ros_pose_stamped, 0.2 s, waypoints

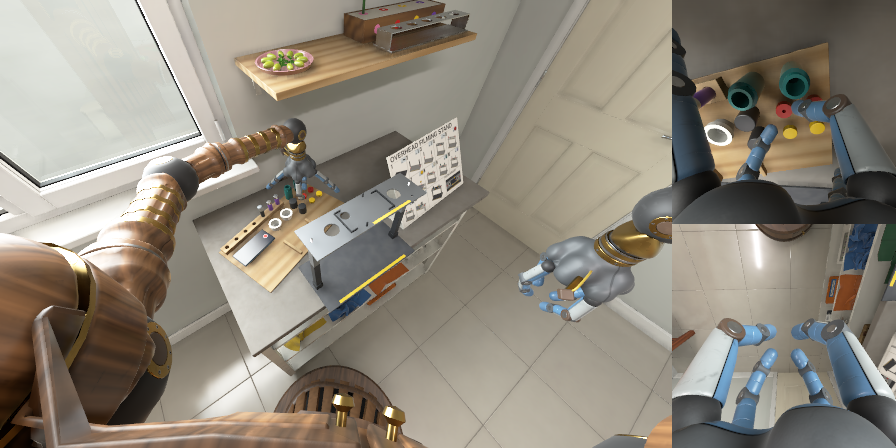R 426 -410 249, 0 0 -100, 100 2 0, 38, tips 0 -29 179, 28 0 179, 0 29 178, -28 0 179. L 818 310 51, -1 0 -100, 99 14 -1, 37, tips 0 29 179, 146 0 158, 0 -28 179, -145 0 158. Base. Camera 110 14 796, 60 13 -79, 21 -98 0
right_pose: {position: {x: 0.4260, y: -0.4096, z: 0.2488}, orientation: {x: 0.700, y: 0.714, z: 0.000, w: 0.001}}
right_gripper: {position: 0.0380}
right_thumb: {thumb_x: 0.0000, thumb_y: -0.0287, thumb_z: 0.1790}
right_index: {index_x: 0.0282, index_y: 0.0002, index_z: 0.1785}
right_middle: {middle_x: 0.0000, middle_y: 0.0288, middle_z: 0.1784}
right_ring: {ring_x: -0.0281, ring_y: 0.0001, ring_z: 0.1789}
left_pose: {position: {x: 0.8175, y: 0.3095, z: 0.0513}, orientation: {x: -0.657, y: -0.754, z: 0.004, w: 0.003}}
left_gripper: {position: 0.0373}
left_thumb: {thumb_x: 0.0000, thumb_y: 0.0288, thumb_z: 0.1790}
left_index: {index_x: 0.1458, index_y: -0.0001, index_z: 0.1577}
left_middle: {middle_x: -0.0005, middle_y: -0.0281, middle_z: 0.1791}
left_ring: {ring_x: -0.1452, ring_y: 0.0001, ring_z: 0.1581}
base: {forward: 0.0000, left: 0.0000, turn_left: 0.000}

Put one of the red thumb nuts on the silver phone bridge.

right_pose: {position: {x: 0.4259, y: -0.4093, z: 0.2488}, orientation: {x: 0.699, y: 0.715, z: 0.000, w: -0.001}}
right_gripper: {position: 0.0381}
right_thumb: {thumb_x: 0.0000, thumb_y: -0.0290, thumb_z: 0.1791}
right_index: {index_x: 0.0288, index_y: 0.0002, index_z: 0.1781}
right_middle: {middle_x: 0.0000, middle_y: 0.0283, middle_z: 0.1778}
right_ring: {ring_x: -0.0276, ring_y: 0.0001, ring_z: 0.1784}
left_pose: {position: {x: 0.8174, y: 0.3097, z: 0.0493}, orientation: {x: -0.657, y: -0.754, z: 0.004, w: 0.003}}
left_gripper: {position: 0.0374}
left_thumb: {thumb_x: 0.0000, thumb_y: 0.0286, thumb_z: 0.1793}
left_index: {index_x: 0.1466, index_y: -0.0001, index_z: 0.1573}
left_middle: {middle_x: -0.0005, middle_y: -0.0285, middle_z: 0.1793}
left_ring: {ring_x: -0.1465, ring_y: 0.0001, ring_z: 0.1569}
base: {forward: -0.0002, left: 0.0006, turn_left: -0.001}
